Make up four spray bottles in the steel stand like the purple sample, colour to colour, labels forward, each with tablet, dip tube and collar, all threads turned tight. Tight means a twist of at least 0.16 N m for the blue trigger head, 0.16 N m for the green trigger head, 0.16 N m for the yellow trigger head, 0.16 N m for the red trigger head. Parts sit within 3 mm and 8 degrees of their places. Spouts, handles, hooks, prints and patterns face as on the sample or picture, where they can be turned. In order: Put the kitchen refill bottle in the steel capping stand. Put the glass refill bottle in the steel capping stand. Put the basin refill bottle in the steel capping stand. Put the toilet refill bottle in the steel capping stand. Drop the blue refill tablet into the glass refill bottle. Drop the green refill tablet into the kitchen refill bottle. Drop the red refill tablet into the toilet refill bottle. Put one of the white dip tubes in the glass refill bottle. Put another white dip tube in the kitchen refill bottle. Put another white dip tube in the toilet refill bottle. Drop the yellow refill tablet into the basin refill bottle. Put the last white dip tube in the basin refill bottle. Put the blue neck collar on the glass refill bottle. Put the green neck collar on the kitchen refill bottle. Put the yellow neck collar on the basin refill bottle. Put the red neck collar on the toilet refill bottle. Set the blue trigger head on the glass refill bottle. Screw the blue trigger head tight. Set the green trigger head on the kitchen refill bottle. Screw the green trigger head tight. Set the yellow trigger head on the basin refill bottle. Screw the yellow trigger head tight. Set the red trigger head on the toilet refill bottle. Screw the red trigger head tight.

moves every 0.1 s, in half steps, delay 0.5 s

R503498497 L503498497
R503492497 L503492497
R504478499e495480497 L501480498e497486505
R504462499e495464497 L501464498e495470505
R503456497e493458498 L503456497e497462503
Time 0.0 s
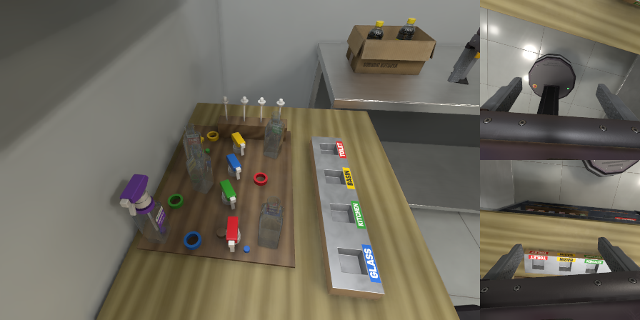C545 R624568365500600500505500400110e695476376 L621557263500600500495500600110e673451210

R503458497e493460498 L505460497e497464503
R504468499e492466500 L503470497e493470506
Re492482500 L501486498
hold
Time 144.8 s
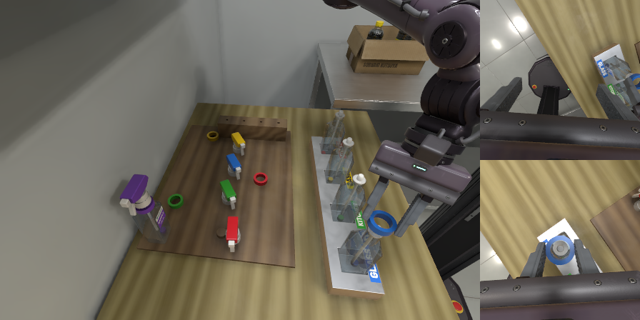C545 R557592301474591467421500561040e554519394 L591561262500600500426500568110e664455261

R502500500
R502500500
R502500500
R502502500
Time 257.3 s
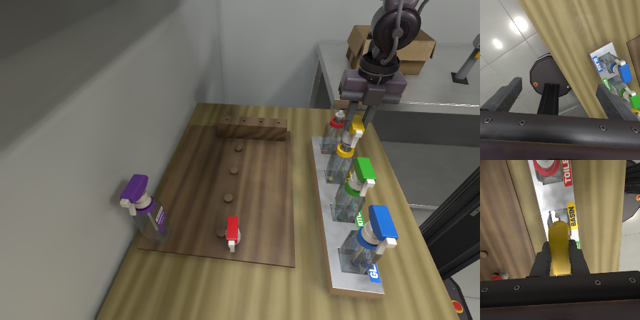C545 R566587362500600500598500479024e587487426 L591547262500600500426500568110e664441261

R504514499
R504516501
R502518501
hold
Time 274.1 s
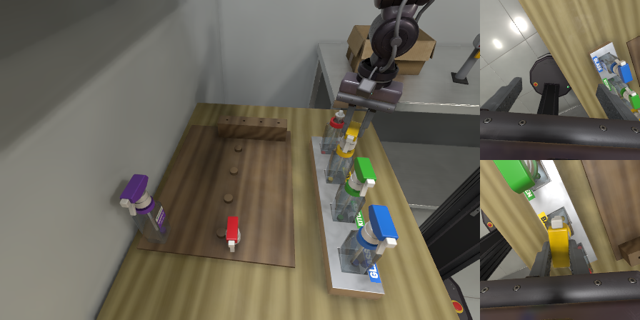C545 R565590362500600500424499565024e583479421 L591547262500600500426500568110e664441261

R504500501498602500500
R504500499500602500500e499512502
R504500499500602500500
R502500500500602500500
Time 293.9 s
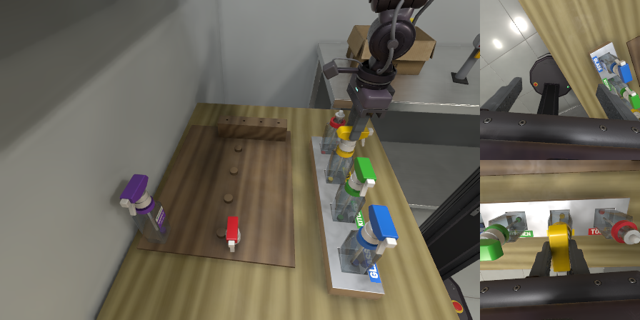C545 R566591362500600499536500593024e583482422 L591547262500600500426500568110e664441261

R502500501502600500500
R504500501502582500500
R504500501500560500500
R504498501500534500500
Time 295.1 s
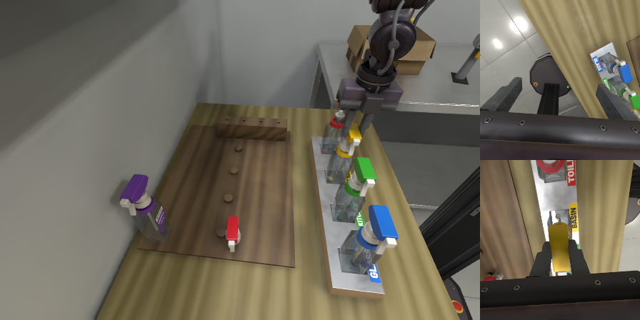C545 R566591362500600500599500484024e584484423 L591547262500600500426500568110e664441261

hold
hold
hold
R502482501
R500464502500498502500
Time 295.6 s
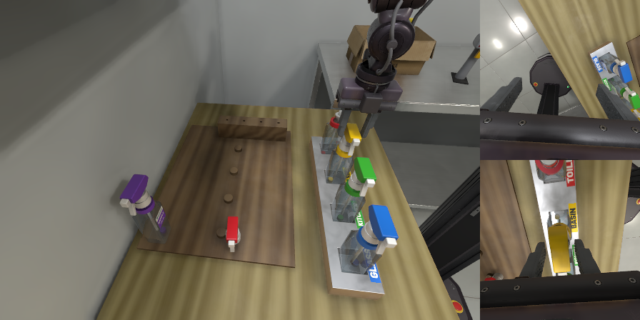C545 R566591362500600500599499483042e584485423 L591547262500600500426500568110e664441261

R489454499500494502500
R474452496500484500500
R447470495500460500500
R426494492500436500500
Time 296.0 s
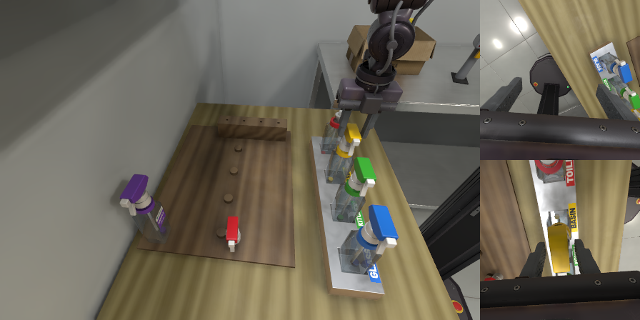C545 R566590362501600500599499483042e585484424 L590547262500600500426500568110e664441261

R423510490502426500500e451532477
R430520491502422500500
R435526489500420502500
R442528490499420502500
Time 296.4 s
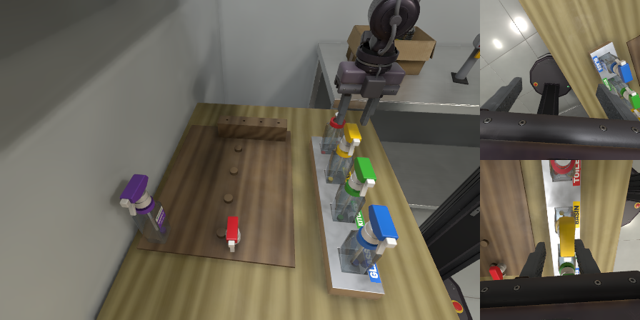C545 R556581361500600500600500506042e585484424 L591546262500600500426500568110e664441261

R444530489499418502500
R443534488500418502500
R444538483500420500500
R445540479500420500500
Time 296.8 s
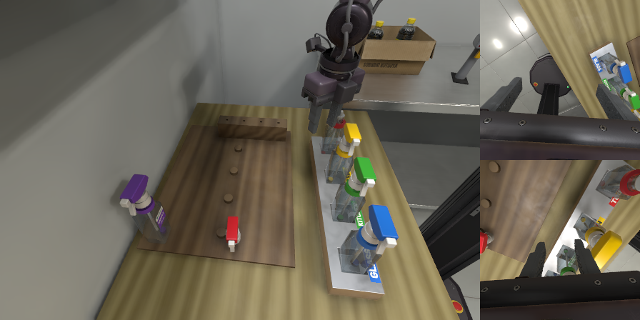C545 R542586359501600500583499556042e575490419 L590547262501600500426500568110e664441261

R449540476500420502500
R451538471499420502500
R456538466499420502500
R458536463500418502500
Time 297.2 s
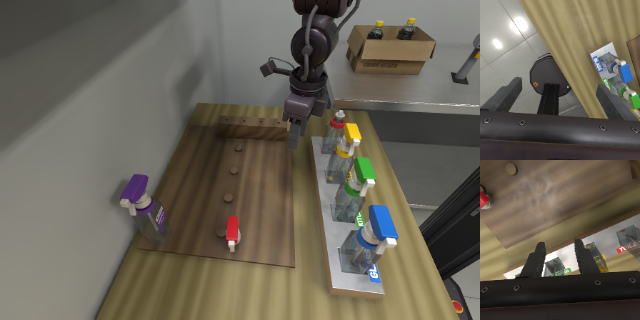C545 R527595355501600500528500596042e567497412 L591547262500600500426500568110e664441261

R458534457500418502500
R461532452500420500500e471536435
R462528448500420500500
R461522444499420502500
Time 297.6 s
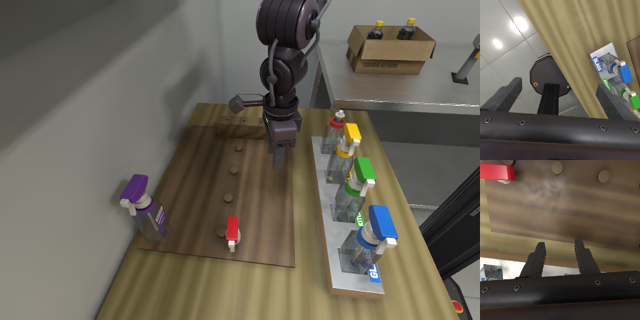C545 R515604349501600500466500594042e560506403 L591547262500600500426500568110e664441261

R463520443499420502500
R462516439499424502500
R462518439500440500500
R464518445500460500500
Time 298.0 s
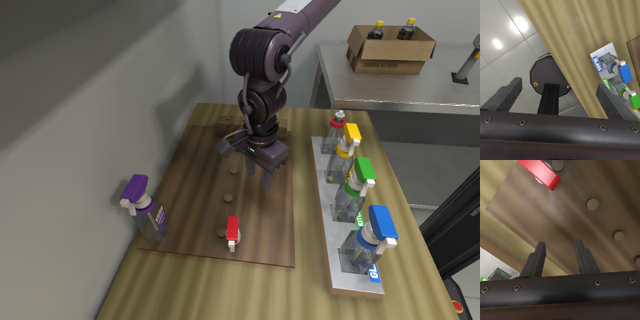C545 R507611339501600500422500563042e553515389 L590547262500600500426500568110e664441261

R477520465500478502500
R490520486
R500510498
R505500503
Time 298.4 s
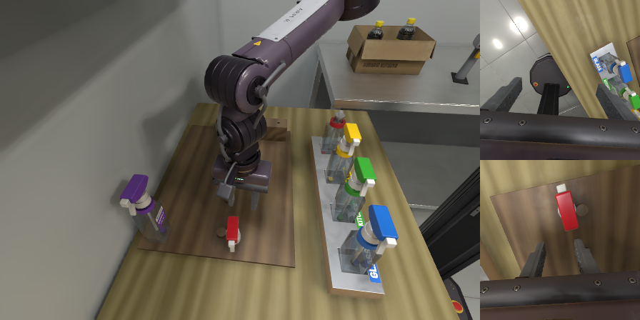C545 R497616326501600500401501513042e549520371 L591547262500600500426500568110e664441261

hold
hold
hold
hold
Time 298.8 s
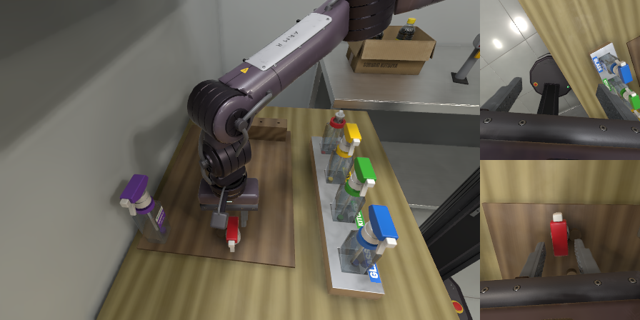C545 R493620320500600500400500503042e549522360 L590547262500600500426500568110e664441261

hold
R506496500
hold
hold
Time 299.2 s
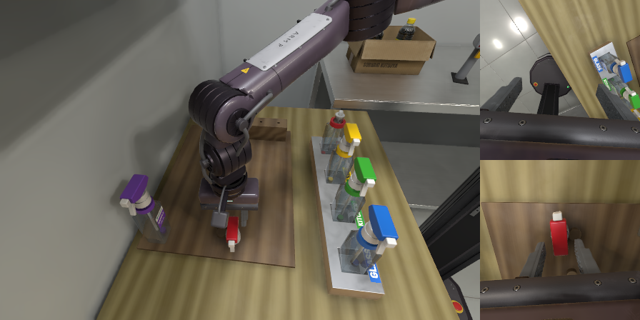C545 R493620321500600500400500504042e549522360 L591547262500600500426500568110e664441261

hold
hold
R504508501
R504520501
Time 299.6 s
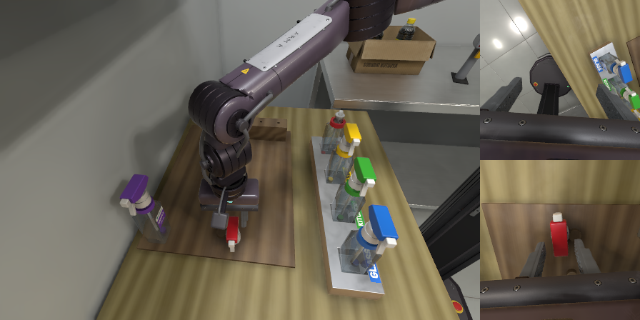C545 R493620320500600500400500504042e549522361 L591547262500600500426500568110e664441261

R504528501
R504530501
R507526502
R505520503
R504510501
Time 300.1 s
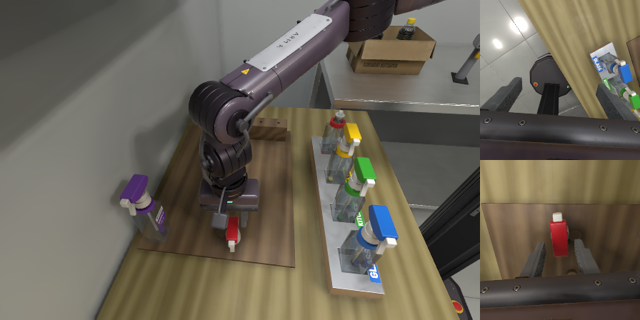C545 R493622321500600500400500504042e550523359 L591547262500600500426500568110e664441261

R506500500
hold
hold
hold
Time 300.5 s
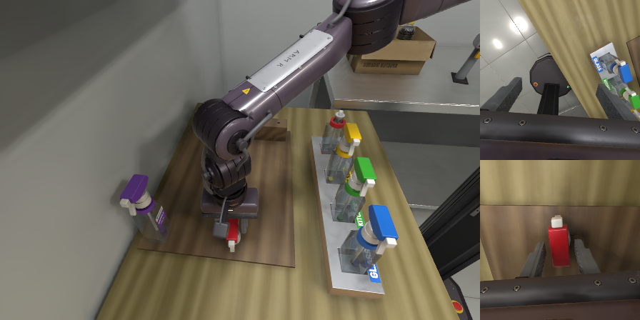C545 R493629321500600500400500504042e551527355 L590547262500600500426500568110e664441261

hold
hold
R507496502
hold
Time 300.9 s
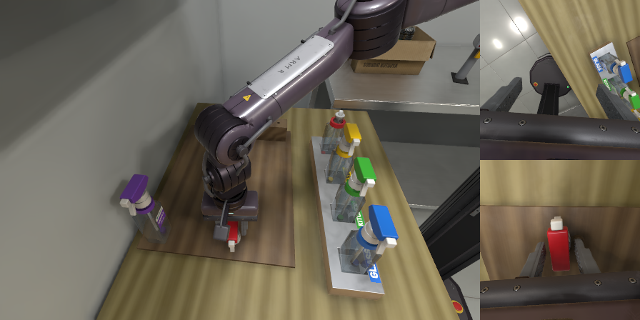C545 R493630321500600500400500504042e551527354 L591547262500600500426500568110e664441261

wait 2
R507496502500500500460
R506496500500500500460
R506496500500500500460
hold
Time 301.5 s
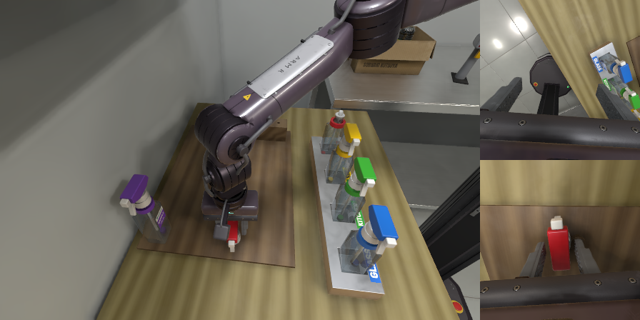C545 R493630321500600500400500504042e551527355 L591547262500600500426500568110e664441261

R505496503500500500470
hold
R506496500
hold
hold
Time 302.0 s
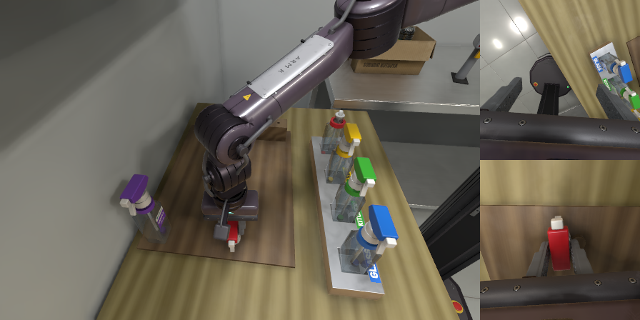C545 R493630321500600500400500504024e551527355 L591547262500600500426500568110e664441261

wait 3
R506482500
R507466504
R518452520
R532446537
R545442555500502500500
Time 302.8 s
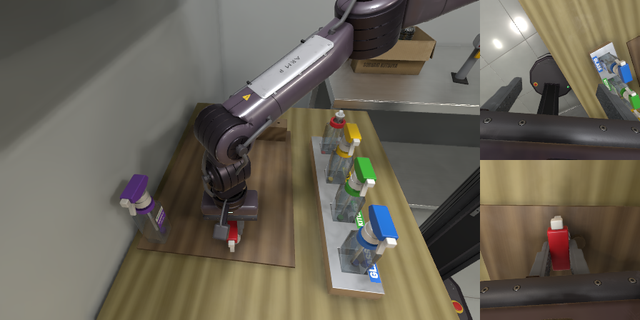C545 R493629321501600500400501504024e551527354 L591547262500600500426500568110e664441261

R553440565500504500500
R559442570500506500500
R560444567500506498500
R562446567500504498500
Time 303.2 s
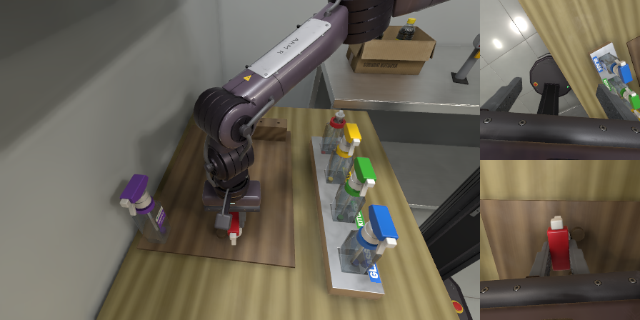C545 R496621325500600500400500504024e549522368 L590547262500600500426500568110e664441261

R562446565500504498500
R566446564500506498500
R568446563500506500500
R570450565500504500500
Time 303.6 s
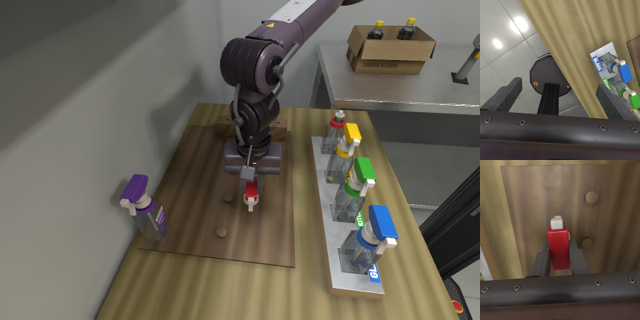C545 R508608340499600500400499508024e554512392 L591547262500600500426500568110e664441261

R569452563500504498500
R573454562500506498500e568454555
R575458561500506500500
R577462561500506500500
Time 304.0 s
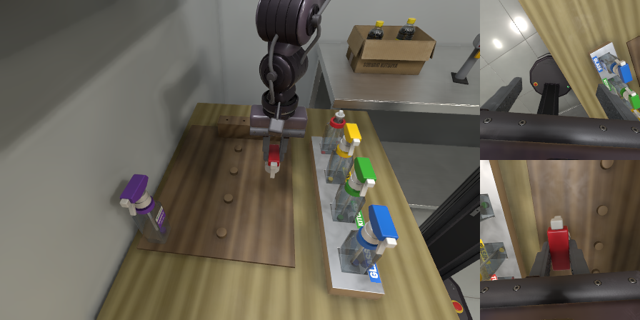C545 R522596354499600500401499512024e564500409 L590547262501600500426500568110e664441261

R580466562500506498500
R584472561500504498500
R585480559500504500500e599466525
R587490559500504500500e601474516
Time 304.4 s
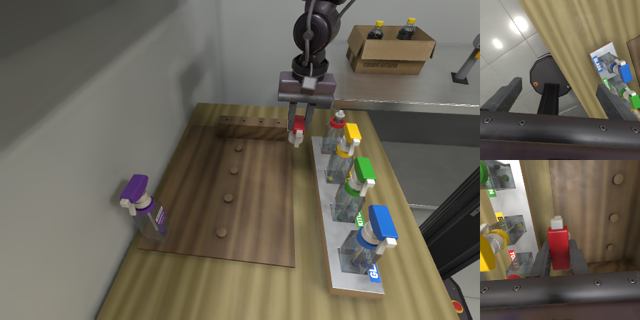C545 R538586368499600500401499516024e580488422 L591547262500600500426500568110e664441261

R582500556500504500500
R562514542
R542524527
R519528512
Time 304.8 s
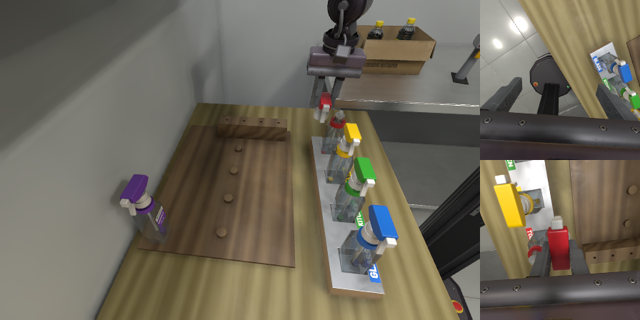C545 R556580382500600500402500519024e603478429 L591547262500600500426500568110e664441261

R505526505
R502514501
hold
R506498500
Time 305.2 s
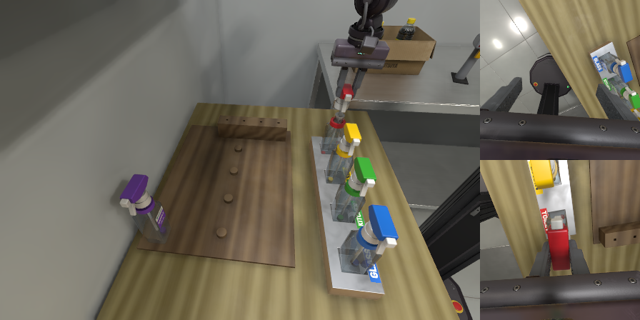C545 R570583391499600500402500521024e619473430 L591546262500600500426500568110e664441261

hold
hold
R500502500500498500500
R500506498500494500500
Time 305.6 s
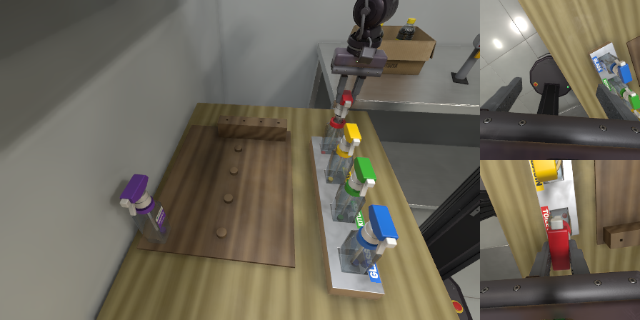C545 R570587392500600500402500521024e617474430 L590547262501600500426500568110e664441261

R500506500
R502506501
R504504501500500500500
R504504499
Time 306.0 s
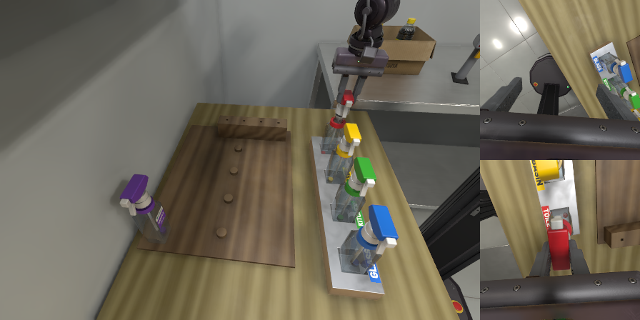C545 R570587392500600500402500520024e617474430 L591546262500600500426500568110e664441261

R504504499e492510502
R504506499e495510503
R502506500
R502506501
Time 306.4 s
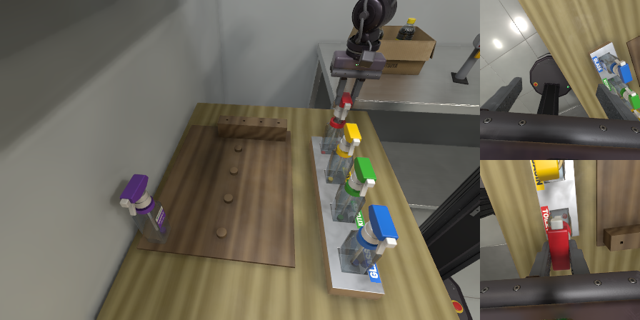C545 R570589392500600500402500519024e616474430 L590547262500600500426500568110e664441261

R504506501
R504504501
hold
hold
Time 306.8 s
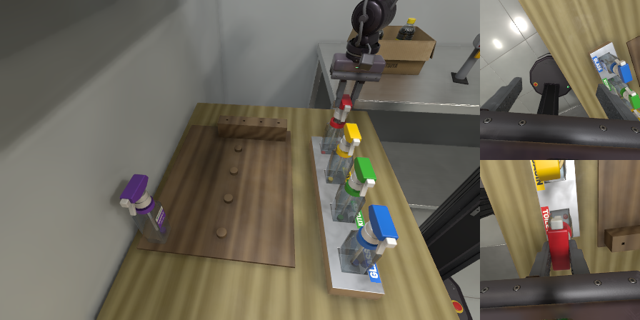C545 R570590392500600500402500518024e614476431 L591547262500600500426500568110e664441261

hold
hold
R502500500500516500500
R502500500500536500500
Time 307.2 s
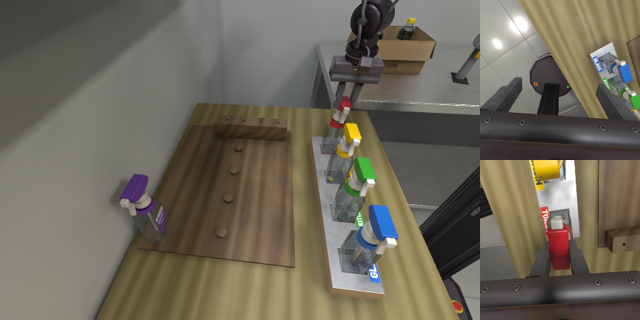C545 R570591392500600500402500519024e614476431 L591547262500600500426500568110e664441261

R504500499500564500500e503516505
R504500501500590500500
R504500501500602500500e506522507
R504500501500604500500
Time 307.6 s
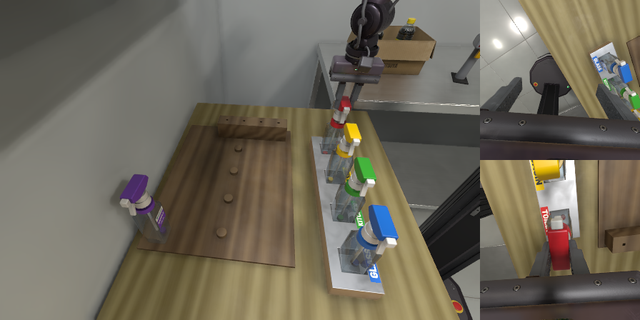C545 R570591392500600500403500523024e614476431 L591547262500600500426500568110e664441261

R504500501500604500500e503522505
R502500501500604500500
R502500501500602500500e505522505
R502500501502602500500
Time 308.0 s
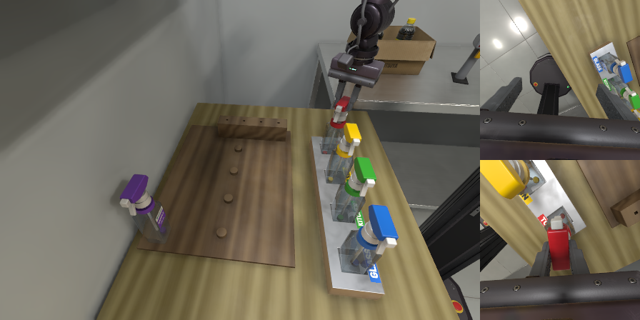C545 R570591392500600500435500576024e616479432 L591547262500600500426500568110e664441261

R504500501502604500500e503522505
R504500501500602500500
R504498501500602500500e500520502
R504498501502604500500
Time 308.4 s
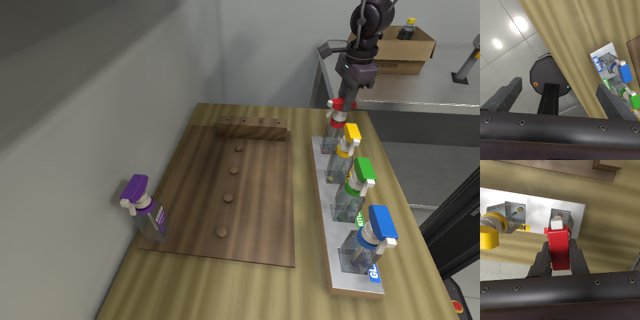C545 R570592392500600499508501600024e618484433 L591547262500600500426500568110e664441261

R502500501502604500500e497520503
R502500501501598498500e492500502
R504498501502582500500
R504498501502560500500
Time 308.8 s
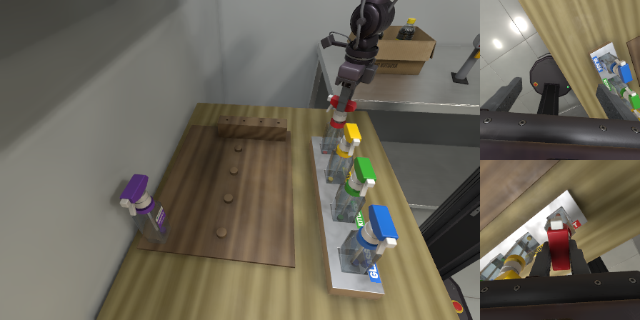C545 R570592392500600499577501564024e620488434 L591546262500600500426500568110e664441261

R504498501502532500500
hold
hold
hold
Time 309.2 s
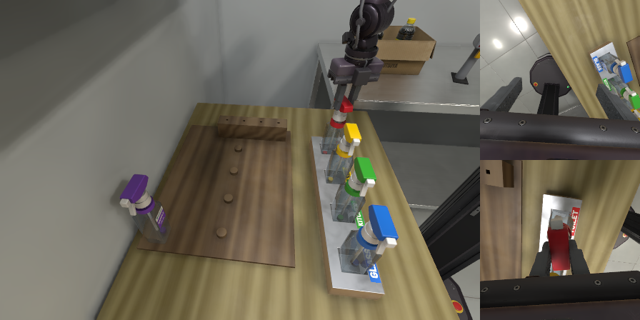C545 R570592392500600500600500497024e620489434 L591547262500600500426500568110e664441261

R502498501500500500514
hold
R504498501
hold
hold
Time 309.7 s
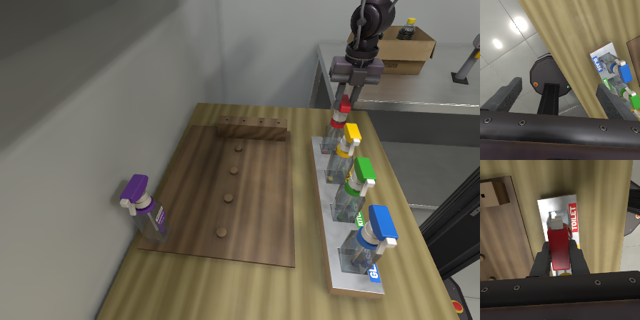C545 R570592391500600500598500483024e621489434 L591547262500600500426500568110e664441261

hold
hold
hold
hold
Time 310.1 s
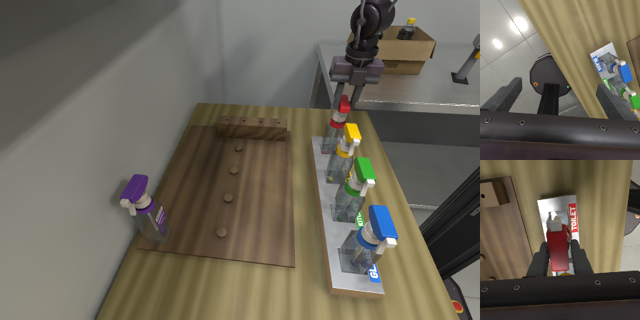C545 R570592392500600500598500483038e621489434 L591547262500600500426500568110e664441261

hold
R500500500
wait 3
R504468499500484500500
R504442499500464500500e508458492
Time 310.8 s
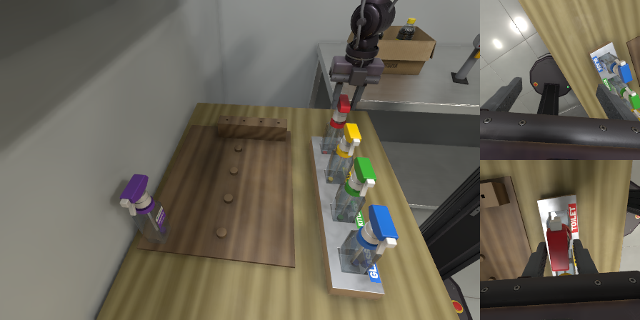C545 R570592392500600500598500483038e620489434 L591547262500600500426500568110e664441261

R504458501500434500500e497450488
R504486499500408500500e487466491
R502498500500398500500e488480495
R500500502500394500500
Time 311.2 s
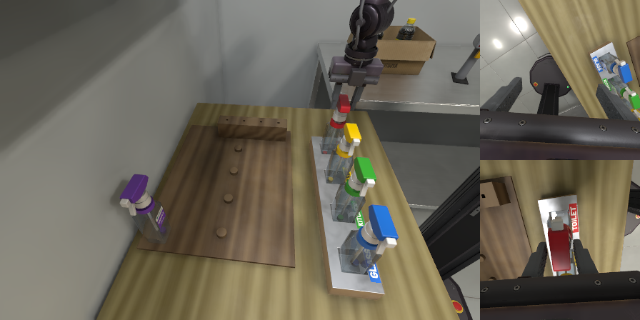C545 R569591392500600500599500484038e621488434 L590547262500600500426500568110e664441261

R502500501500394500500e488484495
R504498501500396500500
R504498499498394500500e490486494
R504498499500394500500
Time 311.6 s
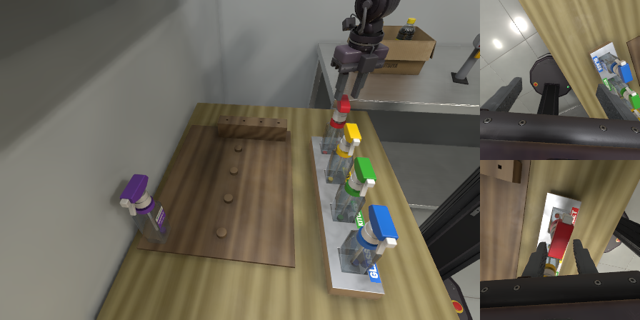C545 R570584391500600500592500540038e620479432 L591547262500600500426500568110e664441261

R504498499500396502500e490482492
R504500501498396500500e494486493
R502500501498394500500
R502498501500394500500e490486494
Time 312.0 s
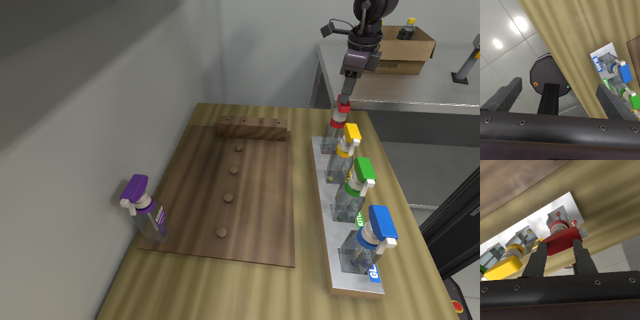C545 R569584392501600500534500594038e619475431 L590547262501600500426500568110e664441261

R504498499500394500500
R504502499500400500500
R502522500500424502500e475500498
R502538501500452502500e468516504
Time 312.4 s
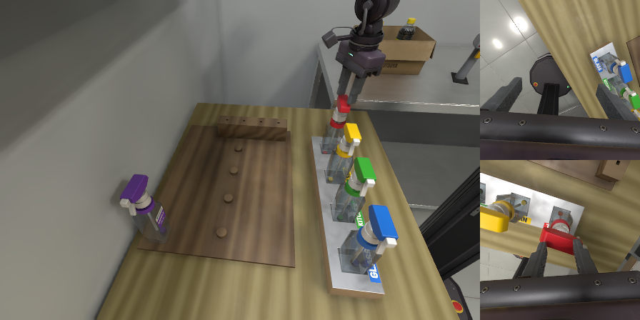C545 R569584392500600500455500589038e617471429 L591547262500600500426500568110e664441261

R502528501500476500500
R502508501
hold
hold
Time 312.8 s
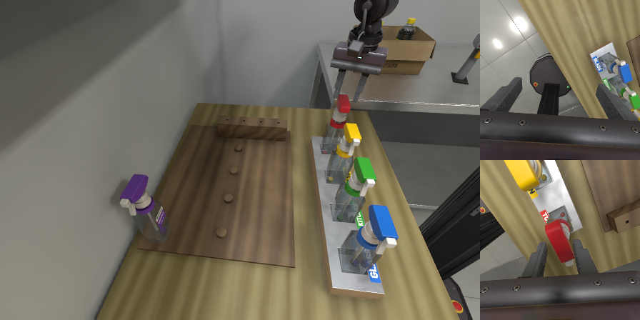C545 R569585392500600500406500533038e614469428 L591547262500600500426500568110e664441261

hold
hold
R502498501500500500462
hold
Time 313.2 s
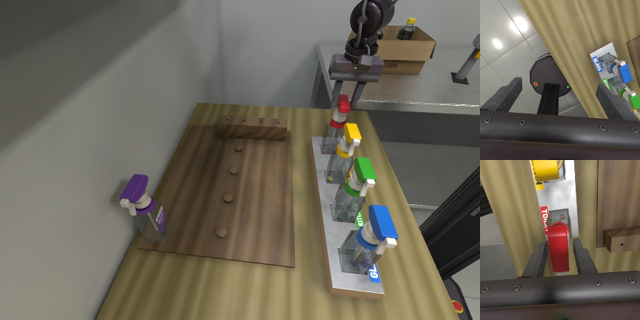C545 R569590392500600500402500517038e611470428 L590547262501600500426500568110e664441261

hold
hold
hold
hold
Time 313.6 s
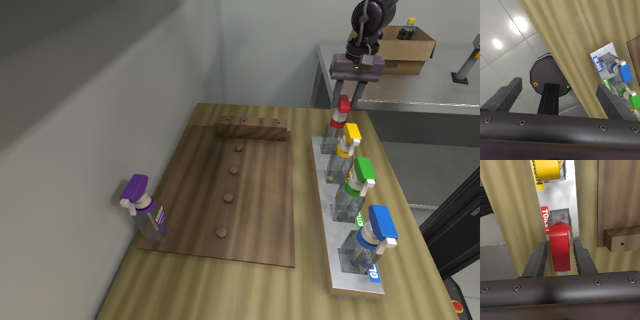C545 R570590392500600500402500518038e611470428 L591547262500600500426500568110e664441261

hold
hold
hold
hold
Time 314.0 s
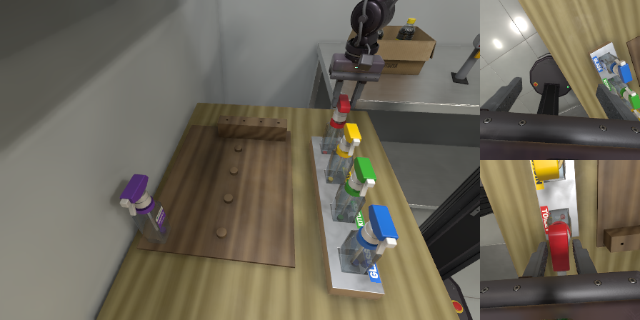C545 R569590392500600500402500518025e611470428 L591547262500600500426500568110e664441261

R502500500500516500500
R502502500500538500500
R504502499500566500500e504516507
R504502499498590500500
R502502500498602500500
R502502500500604500500e504522509
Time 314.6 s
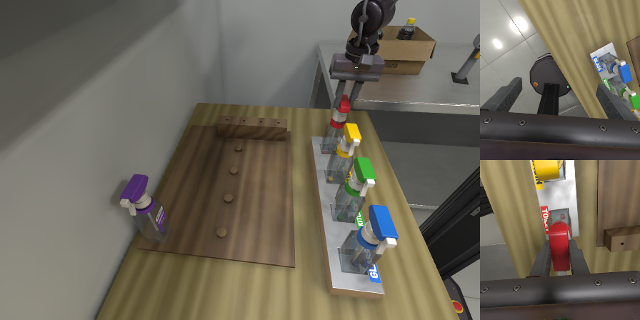C545 R569590392500600500403500522024e611470428 L591547262500600500426500568110e664441261

R502502500500604500500
R502502501500604502500e511522510
R502502501500604502500
R502500501500604500500e508520508
